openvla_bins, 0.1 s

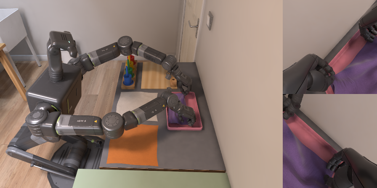R 250 151 1121, 5 74 67, 100 -8 1, 16, tips 15 33 123, 21 63 124, 4 66 125, -12 63 122, -28 65 109. L 264 -8 1231, 5 74 67, -95 -18 27, 0, tips 17 -48 122, 23 -58 126, 4 -50 123, -10 -43 56, -22 -41 51. Base. Camera 891, -4 -74 -67

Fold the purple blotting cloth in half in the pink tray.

128 128 128 128 128 128 0 128 131 127 128 126 127 128 127 128 128 128 128 128 128 128 128 128 128 128 128 128 0 128 128 128 128 128 128 128 128 128 128 128 128 128 128 128 128 128 128
